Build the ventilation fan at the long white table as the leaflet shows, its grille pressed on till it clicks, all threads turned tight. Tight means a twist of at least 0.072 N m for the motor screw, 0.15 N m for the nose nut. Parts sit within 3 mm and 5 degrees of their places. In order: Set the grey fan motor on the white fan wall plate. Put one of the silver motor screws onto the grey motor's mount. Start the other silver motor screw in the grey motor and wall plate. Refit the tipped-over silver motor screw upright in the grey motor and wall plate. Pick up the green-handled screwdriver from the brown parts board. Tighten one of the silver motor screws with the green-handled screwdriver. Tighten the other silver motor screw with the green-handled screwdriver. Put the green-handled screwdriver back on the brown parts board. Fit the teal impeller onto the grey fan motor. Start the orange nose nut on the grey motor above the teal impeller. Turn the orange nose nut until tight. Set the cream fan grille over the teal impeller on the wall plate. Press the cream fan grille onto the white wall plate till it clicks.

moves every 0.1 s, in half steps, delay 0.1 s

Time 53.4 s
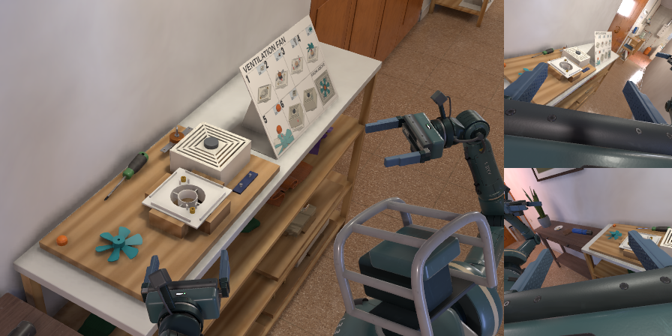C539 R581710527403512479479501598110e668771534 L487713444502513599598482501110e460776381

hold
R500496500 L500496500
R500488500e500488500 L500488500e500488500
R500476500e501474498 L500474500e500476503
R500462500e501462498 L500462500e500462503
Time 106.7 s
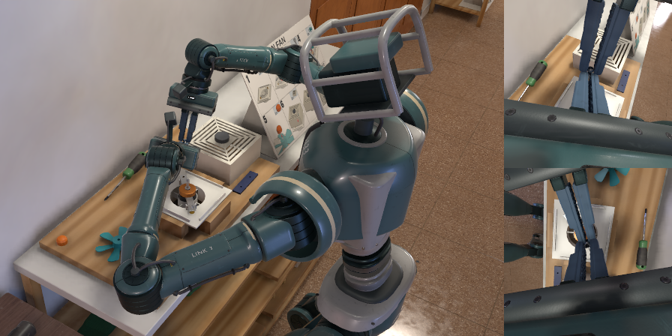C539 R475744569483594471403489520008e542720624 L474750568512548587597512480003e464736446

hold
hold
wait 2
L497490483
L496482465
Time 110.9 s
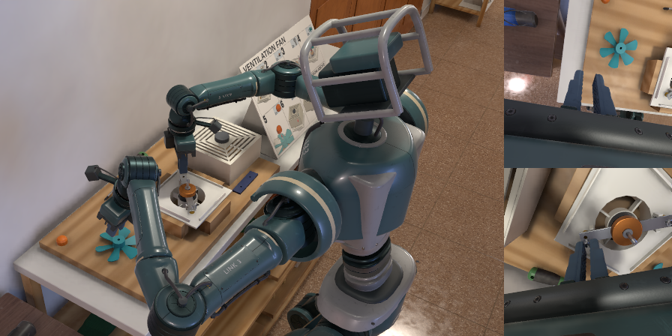C539 R472780581500600500532500405008e537729618 L442756499469593520554500584016e483722419

hold
hold
R498504501
R496508500
R497508499
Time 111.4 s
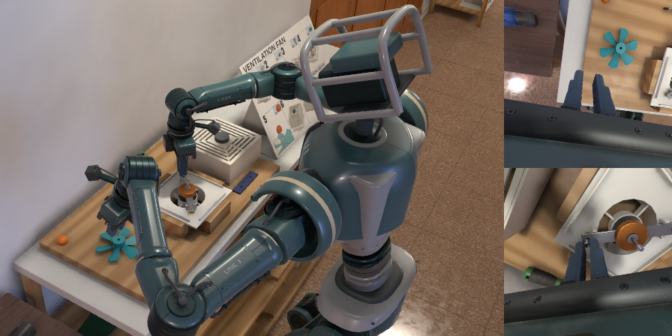C539 R471781581500600500533500406008e537729618 L442756499469593520554500584016e483722419

R500506500
R500508500
R500508500
hold
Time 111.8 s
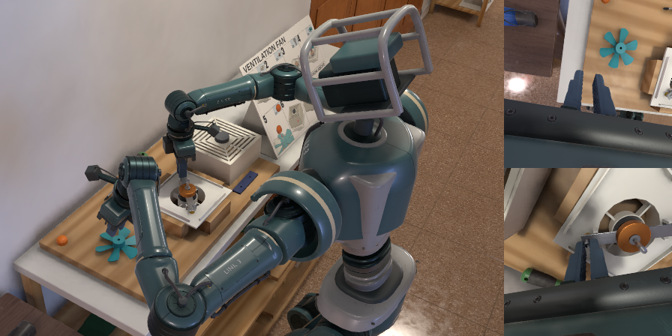C539 R471782581500600500533500406008e537730617 L442756499469593520554500584016e483722419

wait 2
R500504500
R500506500
R500506500
R500504500500508500500
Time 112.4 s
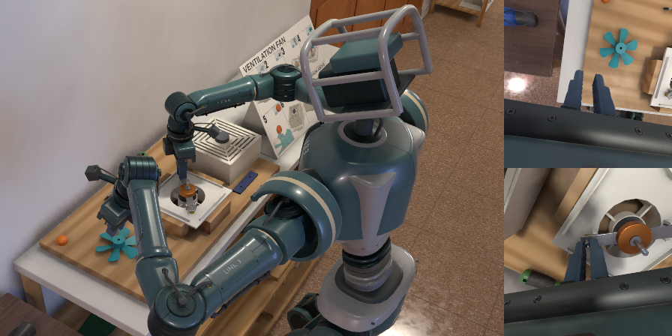C539 R471783581500600500533500406008e537731617 L442756499469593520554500584016e483722419

R499502503501546502500
R499502503501588502500
R500502504501610502500
R502502503500616500500
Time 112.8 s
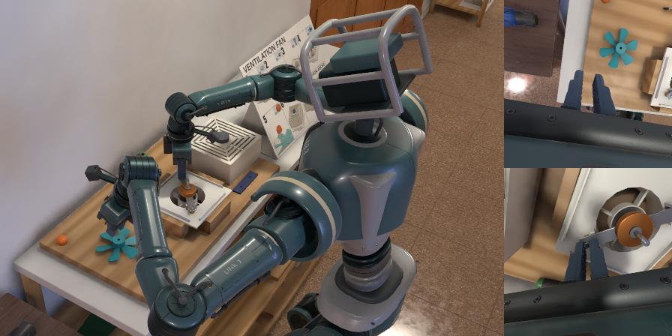C539 R471784581499600500503500400008e537731617 L442756499469593520554500584016e483722419

R502502503500616500500
R502502503500616500500
R503502501503616501500e502512499
R503502501503616501500
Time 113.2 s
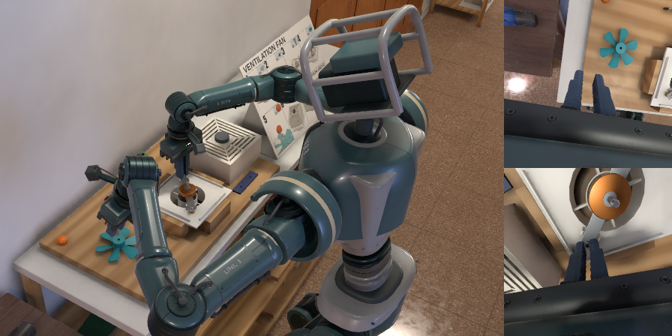C539 R471784582500600500428500431008e537732618 L442756499469593520554500584016e483722419

R503502501501614502500
R502502499501616502500
R503502498501616502500
R503502498501616502500
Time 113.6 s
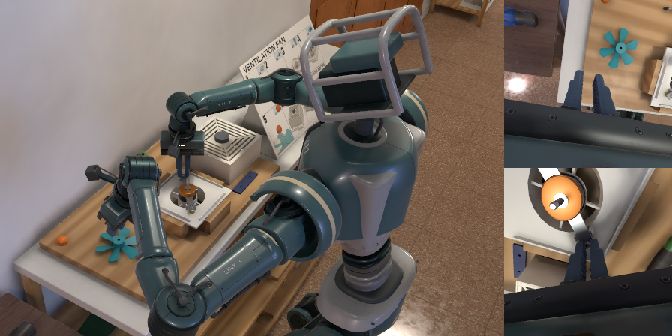C539 R472784582501600501400500506008e538734618 L442756499469593520554500584016e483722419

R502502496498614501500
R502502496500616500500
R501502497501616502500e500518496
R500502496501616502500
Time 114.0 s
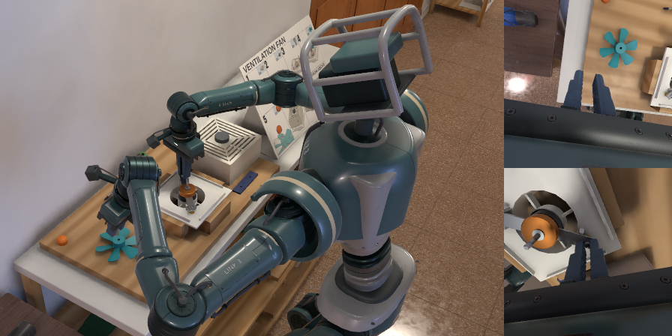C539 R473784582501600500437501578008e538736618 L442756499469593520554500584016e483722419

R500502496501616502500
R500500496501616502500
R498500497501616502500
R498500497501616502500
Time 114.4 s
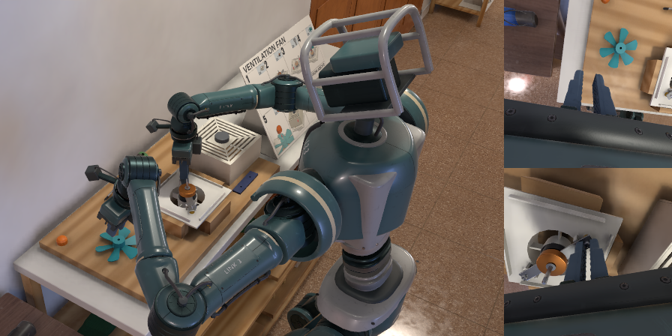C539 R473784581500600500515500599008e538739617 L442756499469593520554500584016e484722419

R496500498500616500500
R496500498500614500500
R497500499501616502500
R497500499503616501500
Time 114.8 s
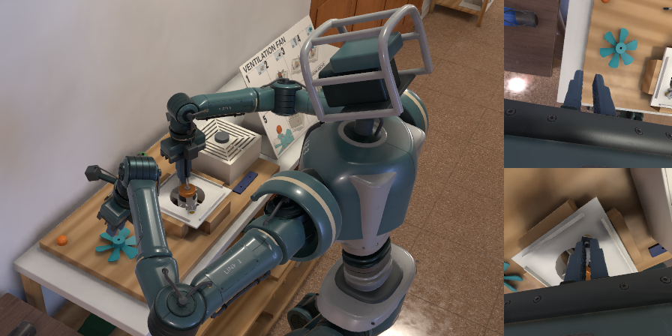C539 R472784580500600499583501555008e538742616 L442756499469593520554500584016e484722419

R496500500503616501500e497502495
R496500500501614502500
R497500502501614502500
R497500502500608500500
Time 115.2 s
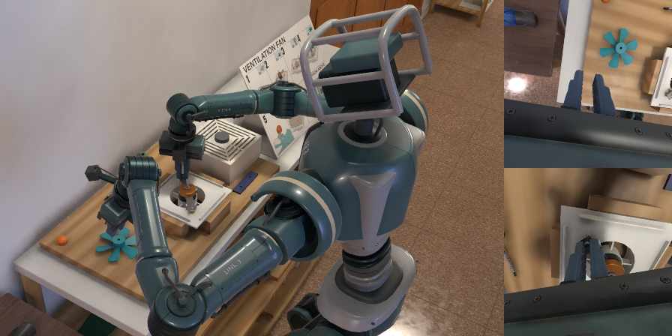C539 R472784580499600500597501475008e538743615 L442756499469593520554500584016e483723419

R498500501500570500500
R500500500500528500500
hold
hold
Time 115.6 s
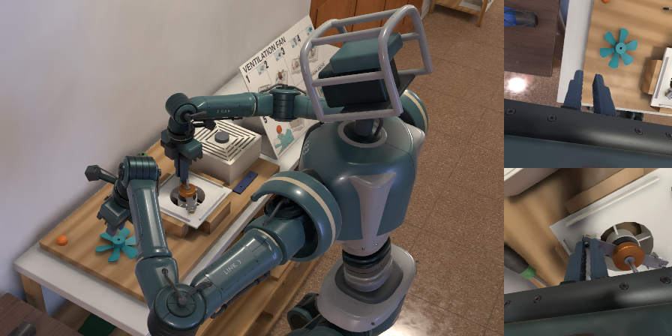C539 R471784581500600500572500431008e537745613 L442756499469593520554500584016e483723419

R500500500500498500510
hold
R500500500500500500500
hold
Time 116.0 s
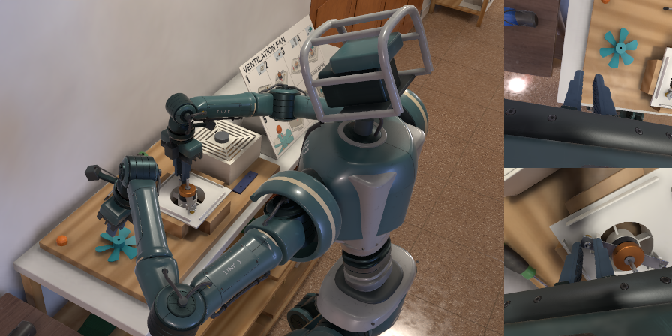C539 R471784581500600500572500431018e537745613 L442756499469593520554500584016e483723419

hold
hold
R500488500 L499506526500504500500
R500476500500496500500 L494514554497508499500e454514541
R499462503495480503500 L492522581496520500500e437516562
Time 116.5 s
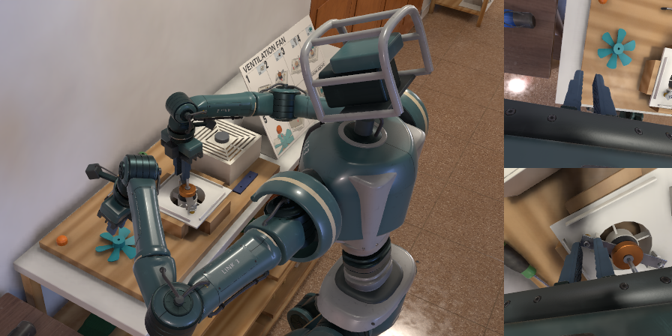C539 R471782580500600500572500431018e537744613 L442757503469593520555500583016e482723420

R500456507491458508500 L492524597496532500526
R500456507486436513500 L494524605496544500500
R498458504484420516537 L494526605494550501500
R497464502486412520500 L492528606495552503500
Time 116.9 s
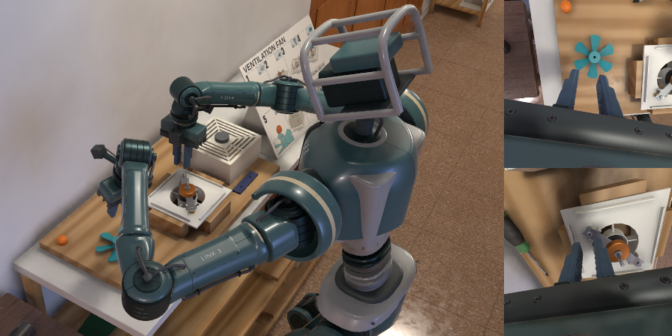C539 R471773582494599492591502460019e539741617 L440762523475594524574503567032e469727435

R499466503486410524500 L491526607498552504500
R499464503489412529500 L493526608500552504500
R498464501491414533500 L493524608500552504500
R497464502492414535500 L492526606501554506500
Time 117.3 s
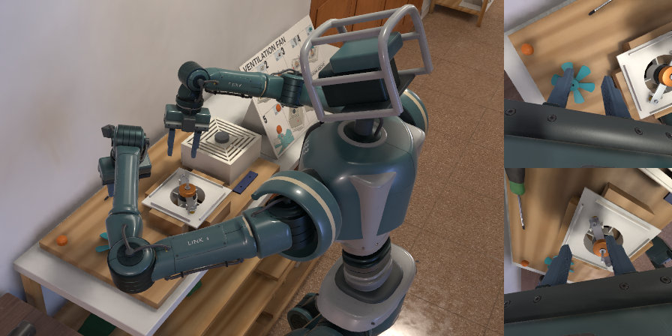C539 R471766582485596477596520521054e543739623 L439768545483594529594506534042e460732454

R498466504496414537500 L492524606501552506500
R499464503496416541500 L492526606504552507500
R498462501498416545500 L492524606505552509500
R498464504499420547500 L491524605505552509500
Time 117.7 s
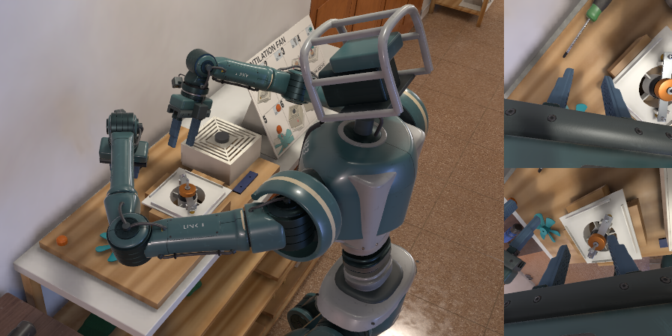C539 R471758583477590462557544569055e547739627 L437774568492593535600509497042e457735474

R498464501503422549500 L491524607507550508500
R499464503505424553500e514514508 L491524605507542508500
R498462501505424557500e512516505 L490522598507534508500
R498462504507428560500e513514506 L491518579506522506500
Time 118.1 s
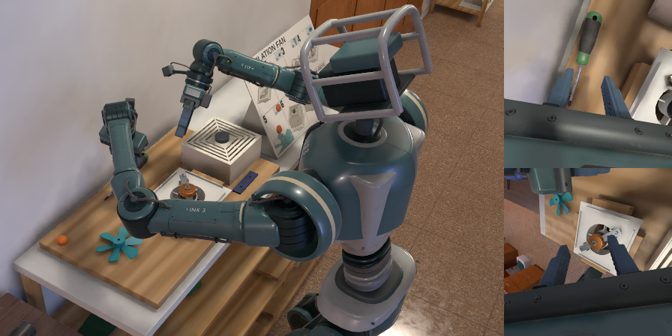C539 R470750583470581450494551586055e550741629 L436779590500592539592515464042e459737494

R499462503508430562500e513512506 L494514557
R499462503510432566500e509514504 L497506530501502502500
R499460503512436565500
R499460503513440566500
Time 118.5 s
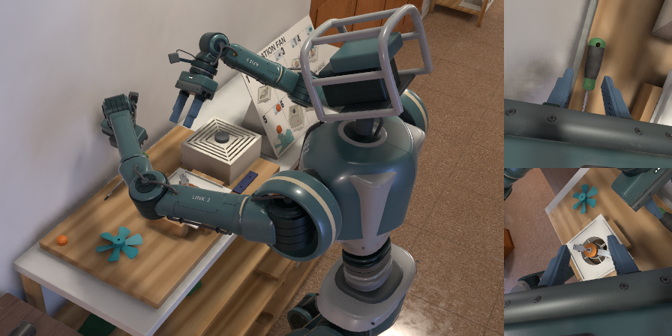C539 R470742584463569438435529570055e553744631 L435781600502592540589517457042e463737508

R498458504512448565500
R499460505511460551500
R500462507508474534500
R500474504504488519500
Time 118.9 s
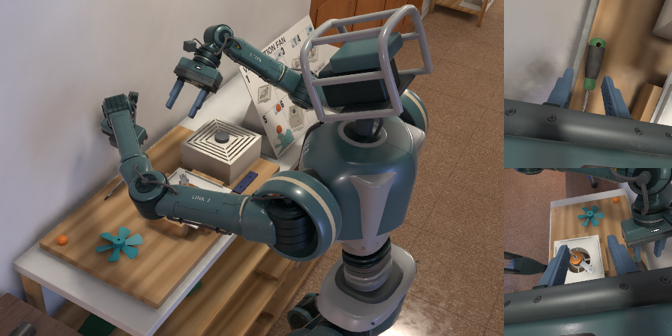C539 R470732585459558430410489543055e553744631 L435781600501591540589517458042e463737508

R500490500501496506500
hold
hold
L498528497
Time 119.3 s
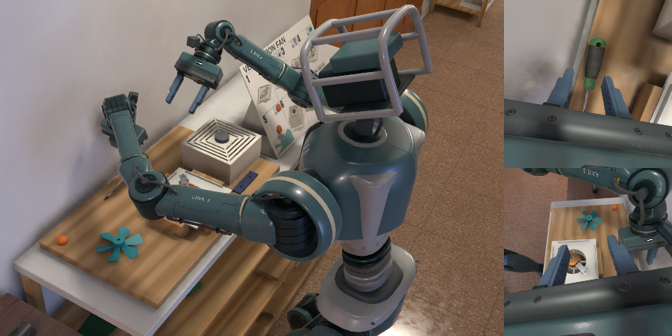C539 R470731585459557429410486541055e553744631 L435781600501591540589517458042e463737508

L497556495500498500500
L499574494
L500570496
L499556498
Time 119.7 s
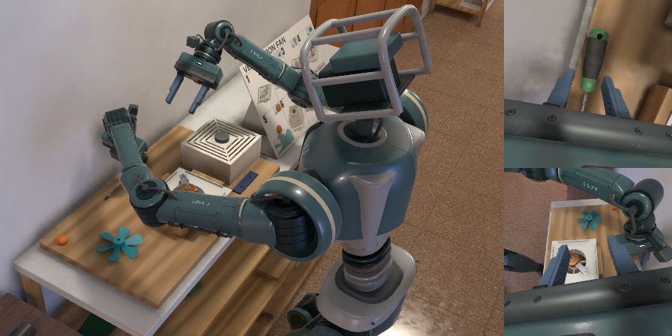C539 R470731585459558429410486541055e553744631 L435792599501591540589517459042e463741507

L500538500
L501518502
L500508500
hold
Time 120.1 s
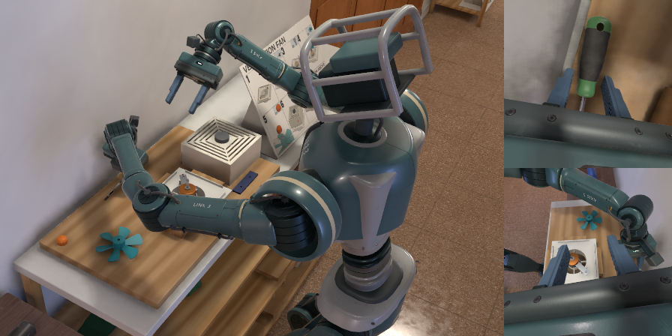C539 R470731585459558429410486541055e553744631 L435799599501591541589517458042e465745508

L499500498500500500496
hold
L500500500500500500496
hold
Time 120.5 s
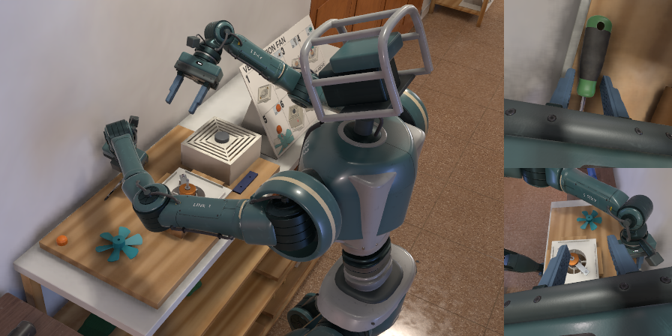C539 R470731585459558429410486541055e553744631 L435799599501591541589517458034e465745507

L500500500500500500496
hold
L500500500500500500496
hold
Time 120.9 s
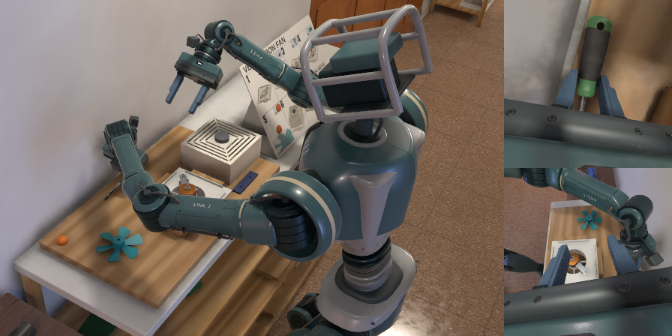C539 R470731585459558429410486541055e553744631 L435799599501591541589517458028e465745507

L500500500500500500496
hold
L500500500500500500496
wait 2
L500488500
L502474499
L511460487503500498500
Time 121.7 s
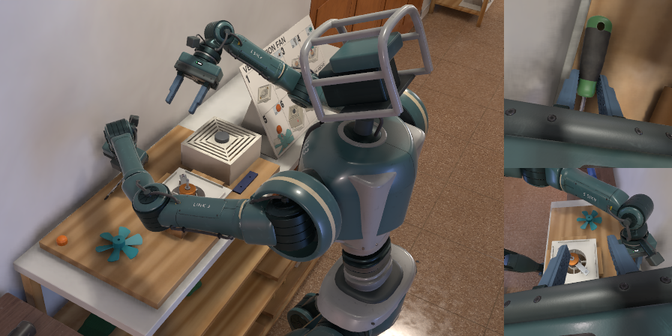C539 R470731585459558429410486541055e553744631 L435798599501591540589517458027e464745507

L522450474507500496500
R500500500 L530436460514502492500
L537426456521506488500
L541420451525506488500
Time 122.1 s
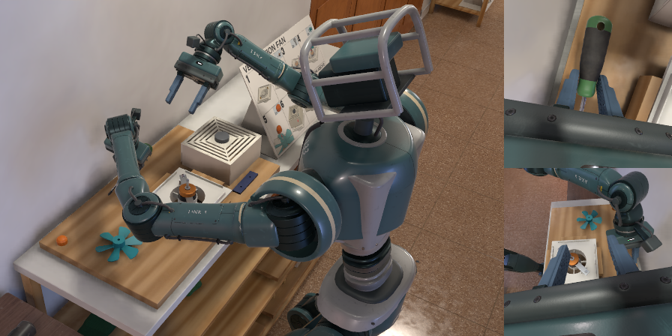C539 R470731585459557429410486541055e553744631 L439787593505588547590517459027e461743498

L542420453527506487500
L543418450528506484500
L541418451526508485500
L541418451526508485500
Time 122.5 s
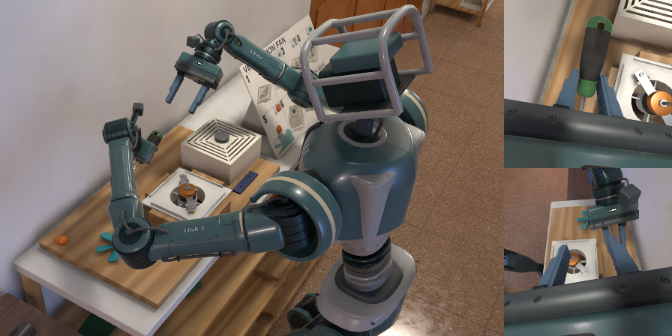C539 R470731585459557429410486541055e553744631 L448770582515577562590516459027e458743479

L542418453527508487500
L540420454526506485500
L537424456522506487500
L527442463514504492500
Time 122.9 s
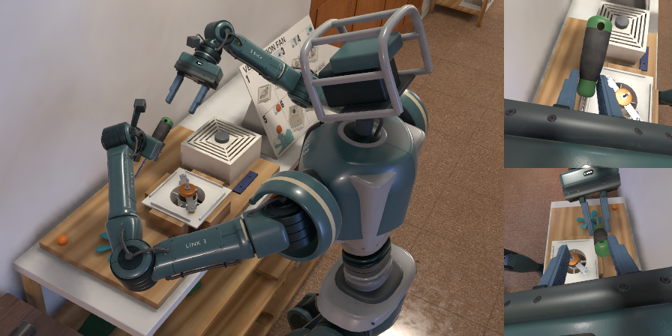C539 R470731585459557429410486541055e553744631 L456753573525562574589515458027e460743464

L520460475507502496500
L511478487
hold
hold
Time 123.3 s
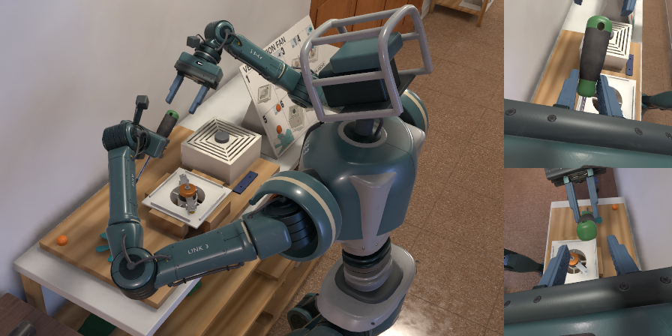C539 R470731585459557429410486541055e553744631 L460746568527558577589515457027e461742457

hold
R489506481500500500495
R480512461
R475518452
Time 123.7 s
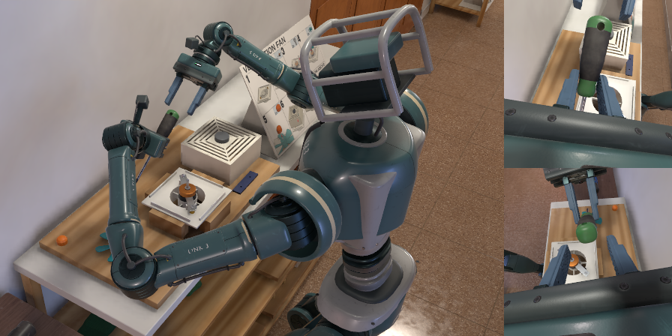C539 R469732583459557429410486541050e553744630 L460746568527558577589515457027e461742458

R476522459
R480524465
R482526469
R484524472
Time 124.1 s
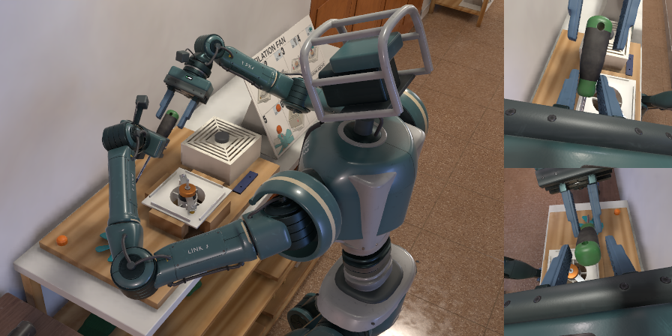C539 R464736574459558429410486541050e549746626 L460746568527558577589515457027e461742458

R484520477
R491512484
hold
hold
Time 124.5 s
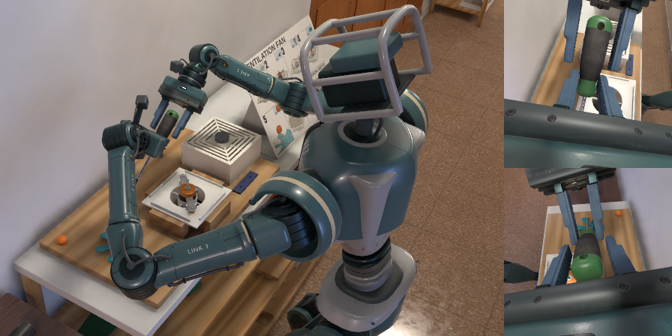C539 R461740570459558429410486541050e547747624 L460746568527558577589515457027e461742458

R500500500498500501493
R500500500
R500500500500500500493
hold
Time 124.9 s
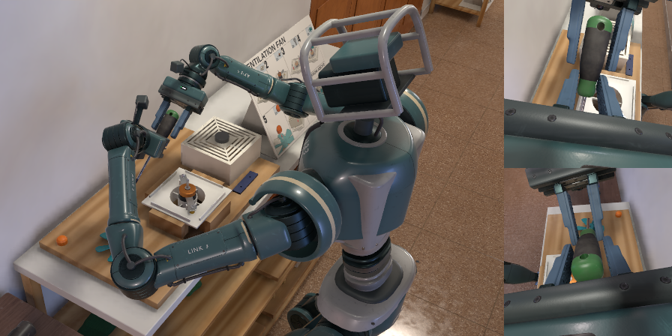C539 R461740570458557429410486542039e547748624 L460746568527558577589515457027e461742458

R500500500500500500493
hold
R500500500500500500493
hold
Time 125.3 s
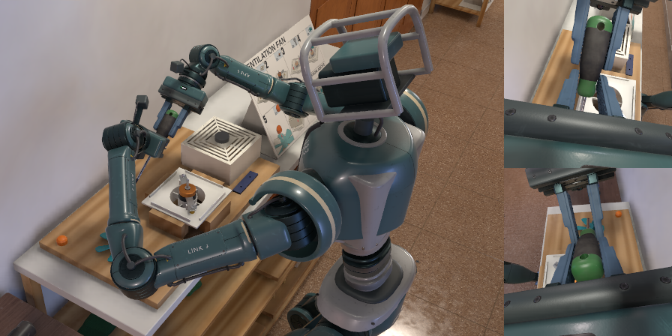C539 R461740570458557429410486542031e547748624 L460746568527558577589515457027e461742458

R500500500500500500493
hold
hold
L502500499500500500533
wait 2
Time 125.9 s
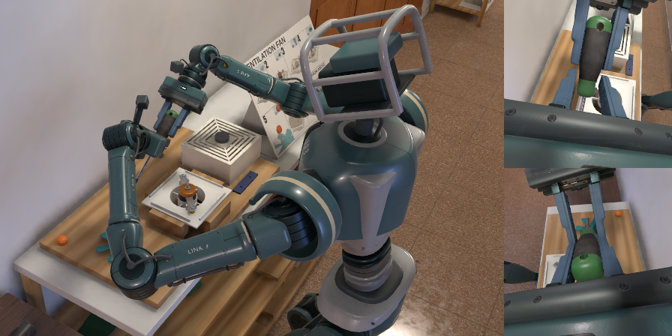C539 R461740570458557429410486542031e547748624 L460746568527558577589515457038e461742458

hold
hold
hold
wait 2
R506498506514490508500 L494486482
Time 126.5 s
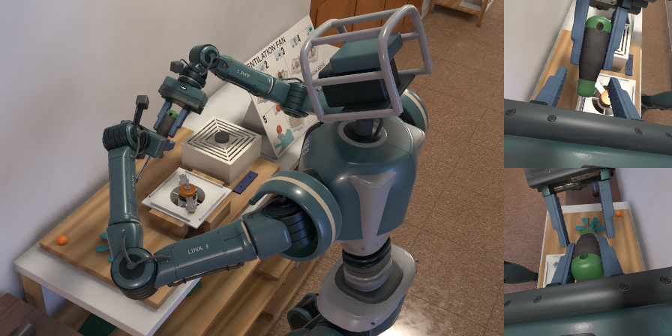C539 R461740570458557429410486542031e547748624 L460746568527558577589515457060e461742457

R509500511529478518500 L488472463
R510500513542464524500 L483464452e507476464
R510502513551454528500 L482468450498498501500
R510502513554446529500 L482490437487486494500
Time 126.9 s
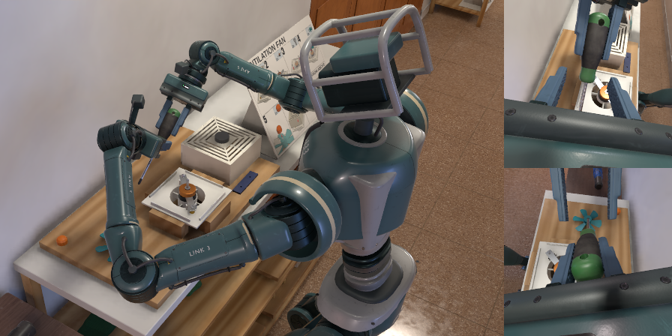C539 R463740572462565435408470524031e546744624 L458741562527558577589515457060e462739453

R511502515555442526500 L480512422476472486500
R510500513553440523500 L479526413464456482500
R511500515552438521500 L478528415458444480500
R511500515548434518500 L478526418459438482500
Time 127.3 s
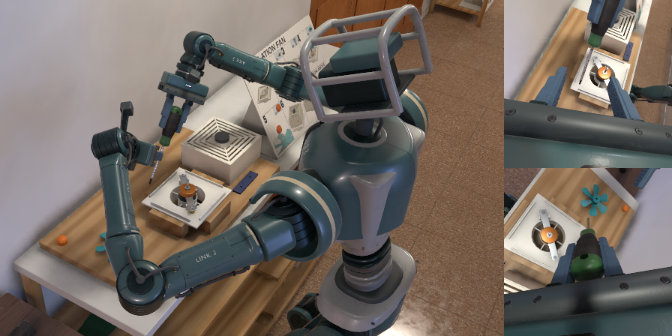C539 R465741575471582450416453472031e542734623 L454742546518568571596502474060e466733441

R511500515546432515500 L478524418462434483500
R511500515543430510500 L477524416466432485500
R511500515542428505500 L478522415468430489500
R511498515540426502500e491440484 L478522415473428493500
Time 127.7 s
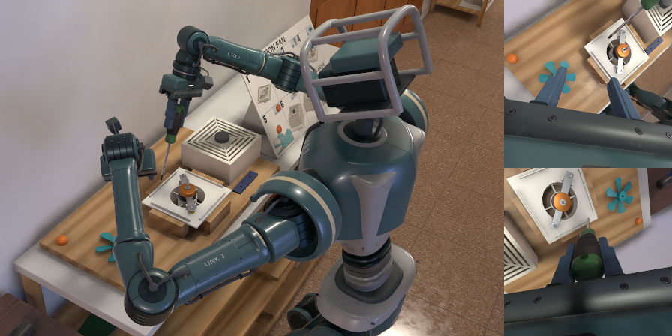C539 R467741578481593468448463423031e539725621 L449747529497584554597489522060e471728432

R511498515537426499500e497432488 L478522415476428495500
R512496516533426497500e495436484 L478520415479428500500
R512496516530430492500e494446478 L478518418483432503500
R509496516524440490500e494454478 L483516427488450503500
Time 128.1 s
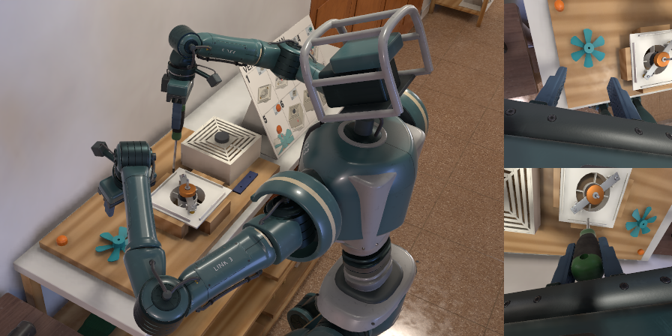C539 R469741581493599488496488401031e537713617 L445751511477592532572494569060e477725425

R510498513518454492500e495470484 L487514443494472501500
R507504508510474497500 L494508469497488502500
R502512503
R501512502500498500500
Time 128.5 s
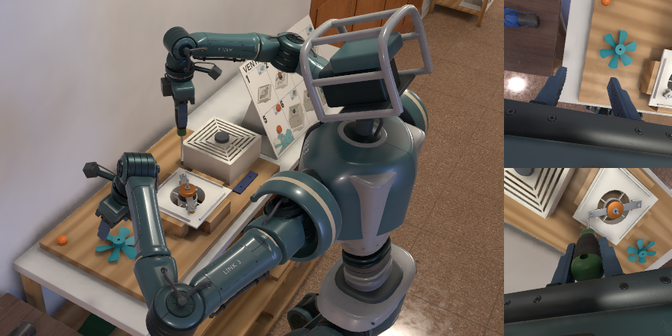C539 R471741583500600501529501404031e537706614 L442754499469593519553500585060e483722419

R500504500
L500498500
hold
hold
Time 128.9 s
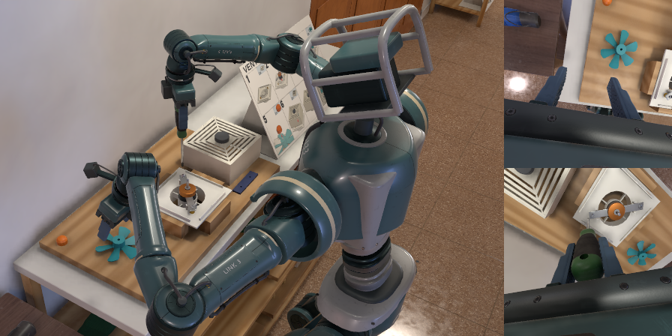C539 R471742583500600501530501405031e537707615 L442754499469593519553500585060e483722420

hold
R502504492
R505508485
R506510487
R505508493
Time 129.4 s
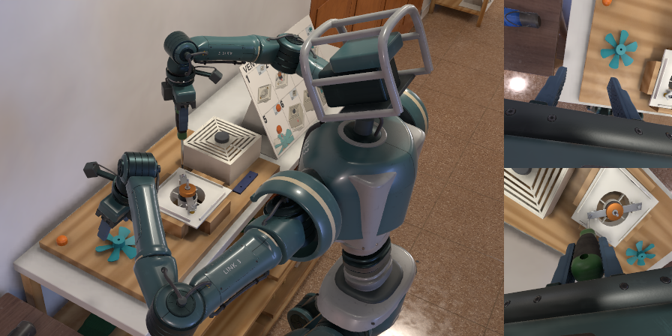C539 R472743582499600501530501405031e537707615 L442754499469593519553500585060e483722420

R502508496
R500510500
R500510500
R500508500
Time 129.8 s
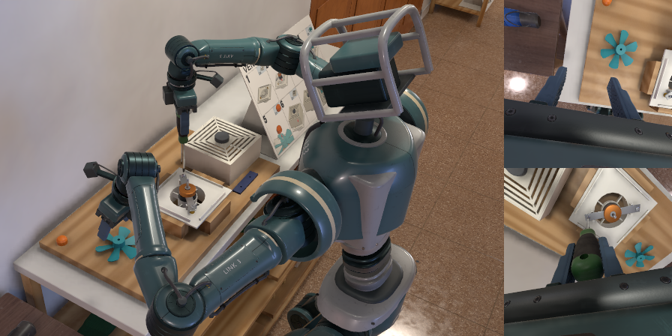C539 R472745581500600501530501405031e537708615 L442754499469593519553500585060e483722420

hold
hold
hold
R500502500
R498504501
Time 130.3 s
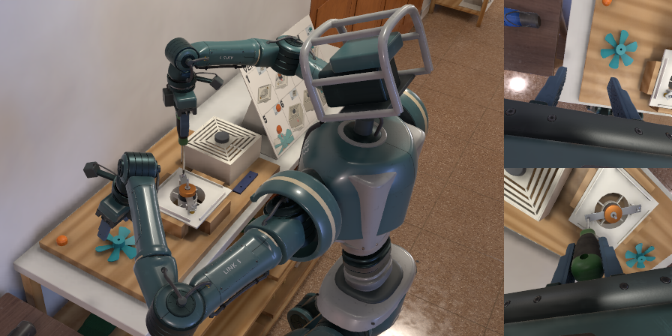C539 R472746581500600501530501405031e537709615 L442754499469593519553500585060e483723420

R498504501
hold
hold
R500504500
hold
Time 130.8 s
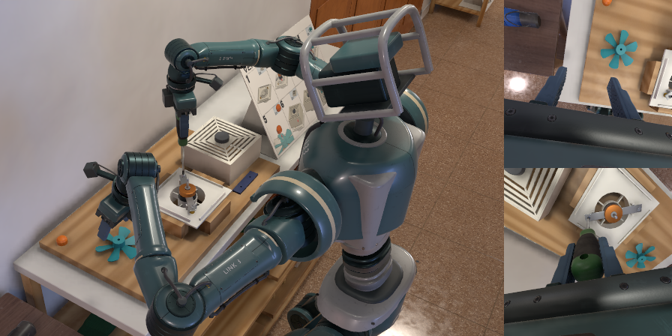C539 R472747581499600501530501405031e537709615 L442754499469593519553500585060e483722420

R500504500
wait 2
R498504501
R498506501502508499500
R498506501502546499500
R498506501503588501500
